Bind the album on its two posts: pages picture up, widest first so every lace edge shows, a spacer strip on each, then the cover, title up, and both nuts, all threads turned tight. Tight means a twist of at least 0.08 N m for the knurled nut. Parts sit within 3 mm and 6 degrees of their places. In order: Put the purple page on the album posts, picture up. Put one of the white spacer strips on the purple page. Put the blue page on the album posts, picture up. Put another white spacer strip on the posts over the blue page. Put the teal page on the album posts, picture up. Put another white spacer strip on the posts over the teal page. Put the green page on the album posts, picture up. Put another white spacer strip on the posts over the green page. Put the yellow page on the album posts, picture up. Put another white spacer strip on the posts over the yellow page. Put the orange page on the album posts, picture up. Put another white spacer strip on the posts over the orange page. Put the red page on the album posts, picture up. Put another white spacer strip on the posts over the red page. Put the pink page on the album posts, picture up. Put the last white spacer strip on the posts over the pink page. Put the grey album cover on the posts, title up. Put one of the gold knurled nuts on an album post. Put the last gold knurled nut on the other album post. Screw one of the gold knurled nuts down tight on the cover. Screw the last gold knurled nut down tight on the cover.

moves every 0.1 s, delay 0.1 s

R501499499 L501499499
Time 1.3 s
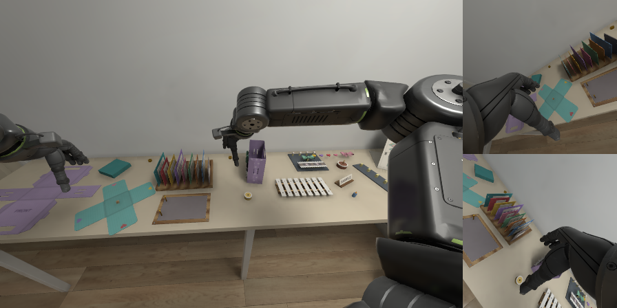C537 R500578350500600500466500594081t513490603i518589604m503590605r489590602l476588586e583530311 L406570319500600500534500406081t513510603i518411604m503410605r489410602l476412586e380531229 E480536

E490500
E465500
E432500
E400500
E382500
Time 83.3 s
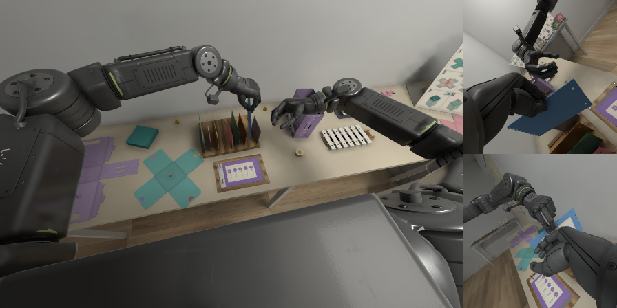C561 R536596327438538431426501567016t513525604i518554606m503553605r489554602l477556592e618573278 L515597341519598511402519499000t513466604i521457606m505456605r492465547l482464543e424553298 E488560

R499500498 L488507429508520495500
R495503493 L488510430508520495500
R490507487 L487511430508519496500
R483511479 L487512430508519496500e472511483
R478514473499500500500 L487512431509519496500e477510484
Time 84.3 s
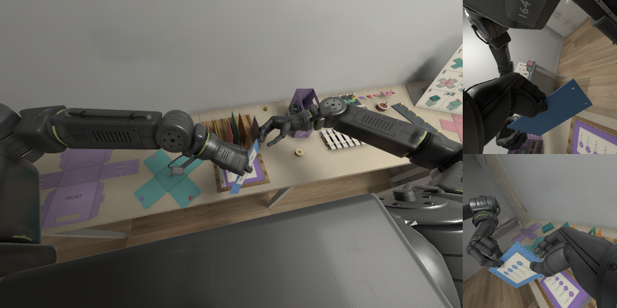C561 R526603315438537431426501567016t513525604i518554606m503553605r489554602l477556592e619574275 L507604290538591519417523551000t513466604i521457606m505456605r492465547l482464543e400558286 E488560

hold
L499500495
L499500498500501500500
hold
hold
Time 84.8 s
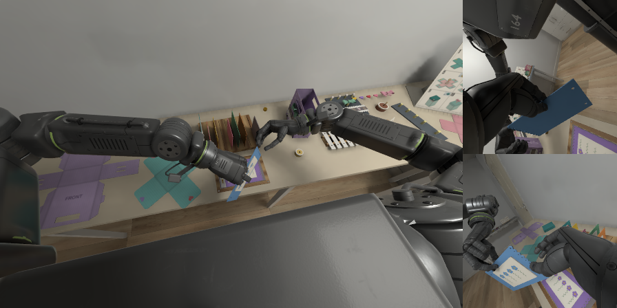C561 R524604313438537431426501567016t513525604i518554606m503553605r489554602l477556592e619574275 L506605286539590519419523554000t513466604i521457606m505456605r492465547l482464543e399559284 E488560

hold
L500499498
hold
R499500496501502500500
R499502492502504501500
R497504487503505501500
R493506485502504500500
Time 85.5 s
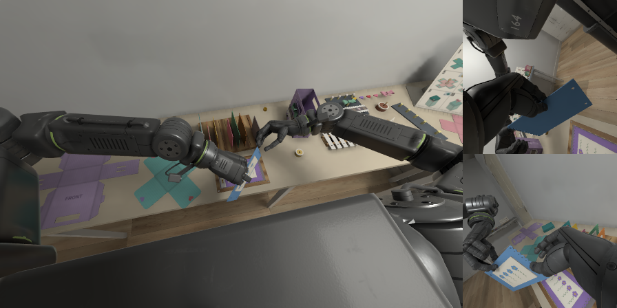C561 R524605312437538432427500568016t513525604i518554606m503553605r489554602l477556592e619573274 L506604286539590519419523555000t513466604i521457606m505456605r492465547l482464543e399559285 E488560

R490507484
R488507486
R489506488
hold
hold
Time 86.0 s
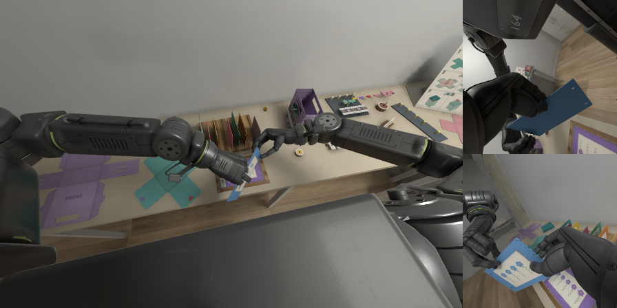C561 R521607307435539435429499571016t513525604i518554606m503553605r489554602l477556592e620573272 L506604286539590519419523555000t513466604i521457606m505456605r492465547l482464543e399559285 E488560

hold
hold
Rt500505500i500497500m500497500r500501500l500501500
Rt502513496i501493498m500494497
Rt502513496m500494497
Rt502513496i500494498m500494497
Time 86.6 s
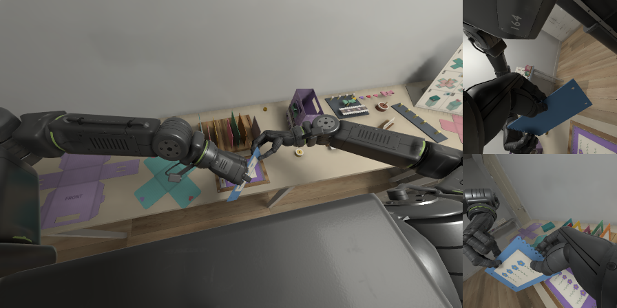C561 R520608306435539435429499571009t513529604i518551605m503551605r489555602l477557592e620573272 L506604286539590519419523555000t513466604i521457606m505456605r492465547l482464543e399559285 E488560

Rt501509497i499494498m500494497 Lt503485494i497509496m499505497r500499500
Rt501509497i499494498
Rt501511496
Rt501512494i499494497
Rt501513494m501495497
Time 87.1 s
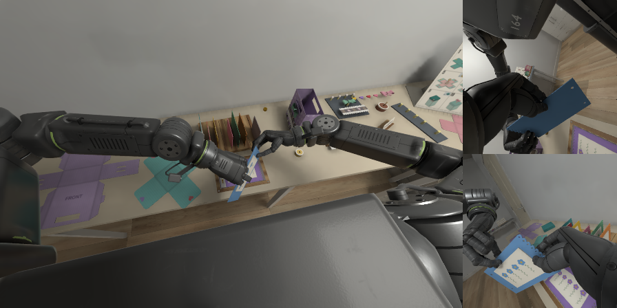C561 R520608306435539435429499571000t514537602i518547604m503547603r489555602l477557592e620573272 L506604286539590519419523555000t513466604i520457606m505456605r492464547l482464543e399559285 E488560

Rt500513493
hold
hold
Lt501492497i498505498m500502499
L499499499t501500500i500501500m500501500
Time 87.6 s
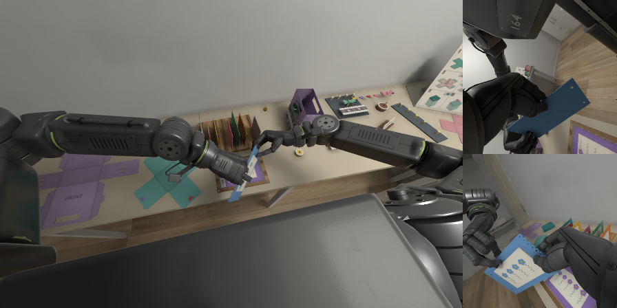C561 R520608306435539435429499571000t514538601i517547604m504547603r489555602l477557592e620573272 L506604286539590519419523555000t513466604i520457606m505456605r492464547l482464543e399559285 E488560

L499498499t500501500i500499500m500499500
L498496498t500501500i500498500m500498500
L495488496t500501500i500497500m500497500
L489479495t500502500i500496500m500497500
L479471497500499500500t500505499i500493499m500495500r500502502l500502502
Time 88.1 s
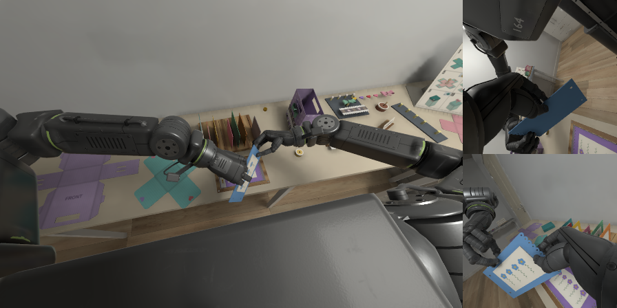C561 R520608306435539435429499571000t514539601i517548604m504547602r489555602l477557592e620573272 L505602286539590519419523555002t513469605i520454606m505454605r492464547l482464543e398559284 E488560

L468468502499499501500r500502503l500501503
R500502500497502499500 L456475513497497503500t500503500i500496500m500496501r500502505l501502504
R502506501492503497500 L447485522495496504500r500501504l500501502
R505512504487505495500 L443497530494494505500l500500501e472502465
R507515505483506493500 L442506534494492505500r500500502l500500501e476502467
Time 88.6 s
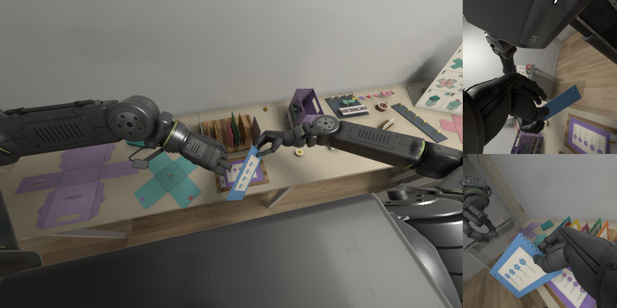C561 R521609307434537435431504572000t514539601i517548604m504547602r489555602l477557592e620573272 L490593290535592517417522551012t512473604i520448606m505449605r492466552l482467547e388556274 E488560

R509518506481508492500 L443513536494490506500r500500502
R510519506480509491500 L444518537495487506500r500500503l501501503
R510519506479510491500 L446522537495484506500r500500502
R510519506479510490500 L447525537495482506500
R510519506479511490500 L448526537495480506500
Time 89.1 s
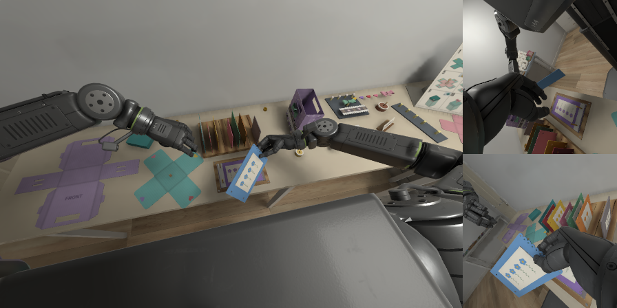C561 R524616310430526434442532575000t514539601i517548604m504547602r489555602l477557592e620573273 L467599305526595515408520534012t513473605i520448606m505448606r492467555l482467550e380558262 E488560

R510519506480511490500 L450525536495478506500e494501488
R510519505480512490500 L453522533495478506500
R510518505481512490500 L459518528496480505500
R510517505481513489500 L467514522497483504500
R510517505482514490500 L476510516498488503500
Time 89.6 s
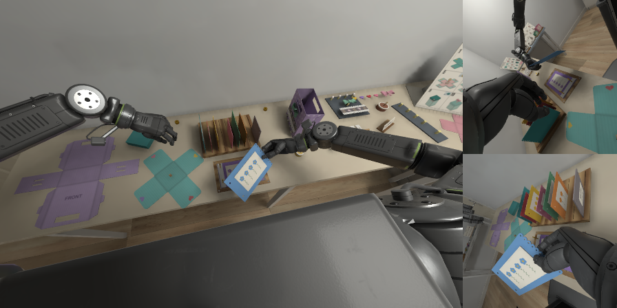C561 R528624312422518440460560569000t514539601i517548604m504547602r489555602l477557592e620573273 L448607319515598513401515505012t513473605i520448606m505448606r492466555l482467550e378558257 E488560

R509516504482514490500 L486505509499492502500
R509516504482515490500
R509516504482515491500
R509516504482516491500 L499500499500500501500
R509516504483516491500
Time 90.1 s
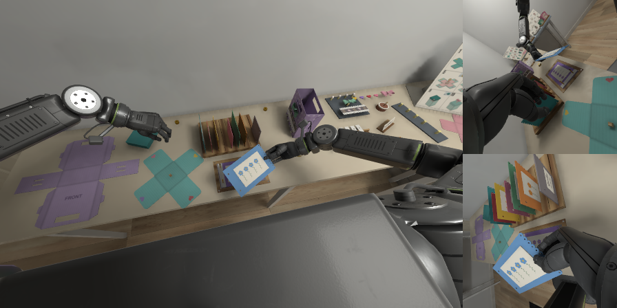C561 R532631315413515453483581556000t514539601i517548604m504547602r489555602l477557592e620572273 L443609323512598513401512496012t513473605i520448606m505448606r492466555l482467550e377559256 E488560

R509515503483516491500
R509515503483517492500
R508514503483517492500
R508514503483517493500
R508514503483517493500
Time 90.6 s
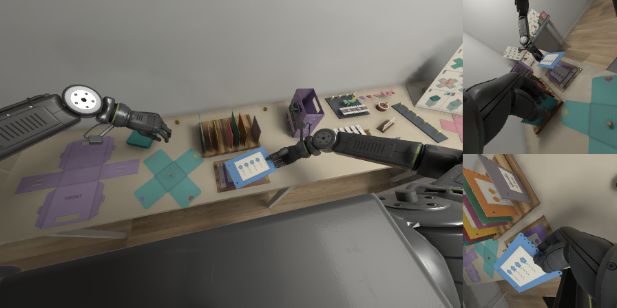C561 R535637318406516471504593536000t514539601i517548604m504547602r489555602l477557592e621571273 L443609323511599513401512497012t513473605i520448606m505448606r492466555l482467550e377559256 E488560

R507515503484516494500
R506516503487513494500
R504519501491509496500
R502521500
R501516499
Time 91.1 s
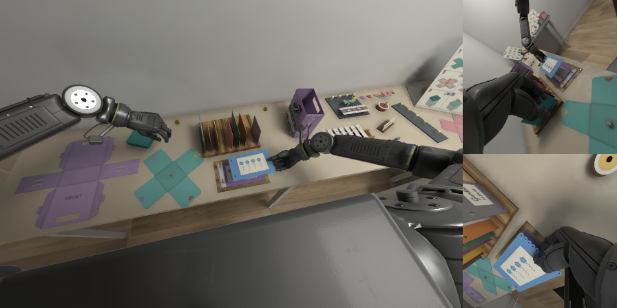C561 R538644319403519486517597515000t514539601i517548604m504547602r489555602l477557592e620573274 L443609323511599513401512497012t513473605i520448606m505448606r492466555l482467550e377559256 E488560

hold
hold
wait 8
L501500499
hold
hold
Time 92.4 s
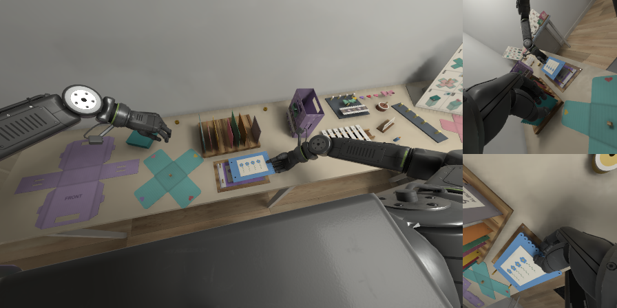C561 R538647319403519486517597514000t514539601i517548604m504547602r489555602l477557592e619575274 L443609323511599513401512497012t513473605i520448606m505448606r492466555l482467550e377559256 E488560

hold
R493497498502500500500
R486495496504501500500
R480493495505501499500
R479493494505501499500e497500506
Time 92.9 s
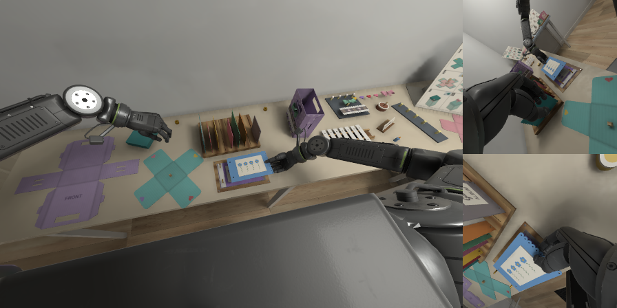C561 R535647319403520487517597517000t514539601i517548604m504547602r489555602l477557592e619575274 L443610323511599513401512497012t513473605i520448606m505448606r492466555l482467550e377559256 E488560

R480495495504501499500
R482497496
R484499496
R486500496
R490501496 L500499499
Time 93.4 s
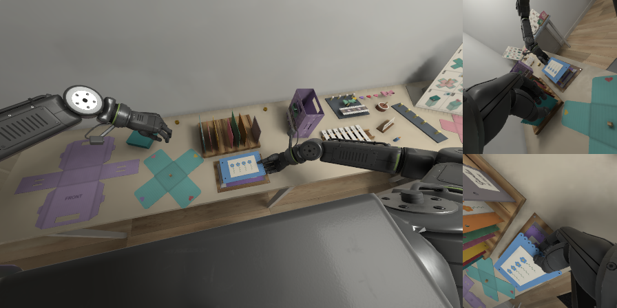C561 R528645318403521489519596520000t514539601i517548604m504547602r489555602l477557592e618576276 L443610323511599513401512497012t513473605i520448606m505448606r492466555l482467550e377559256 E488560

R494502497
R497503498
R499504499
hold
R501502500
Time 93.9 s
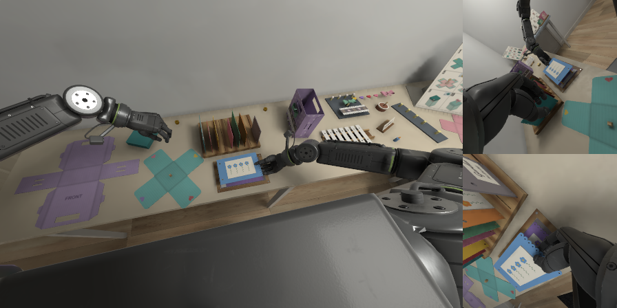C561 R526647317403521489519596520000t514539601i517548604m504547602r489555602l477557592e617578277 L443610323511599513401512497012t513473605i520448606m505448606r492466555l482467550e377559256 E488560

R501501499
R500501498
R499501498
R498501499
R499501500
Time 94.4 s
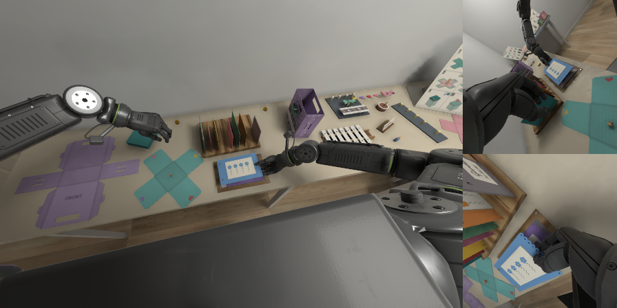C561 R526648317403521489519596520000t514539601i517548604m504547602r489555602l477557592e617579277 L443610323511598513401512497012t513473605i520448606m505448606r492466555l482467550e377559256 E488560

R500501501
R501501500
R502501499
R501501498
R500501498
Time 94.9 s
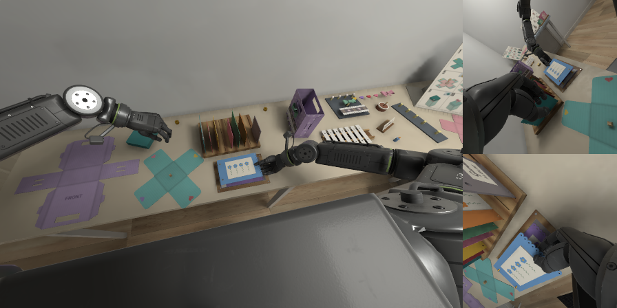C561 R526648317403521489519596521000t514539601i517548604m504547602r489555602l477557592e616579278 L443610323511599513401512497012t513473605i520448606m505448606r492466555l482467550e377559256 E488560

hold
hold
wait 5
R499500499501500497500
R499500499501500494500
R499500499502500493500
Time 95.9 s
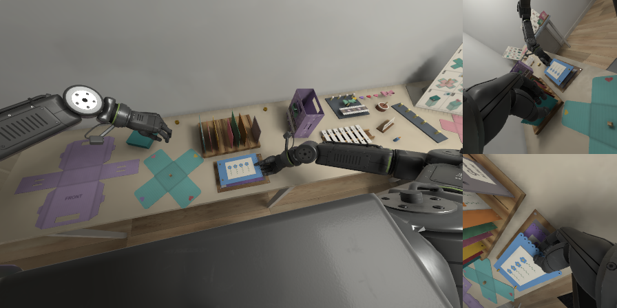C561 R526649317403522489519596520000t514539601i517548604m504547602r489555602l477557592e616579278 L443610323511599513401512497012t513473605i520448606m505448606r492466555l482467550e377559256 E488560

hold
R500499500501500497500
hold
hold
hold
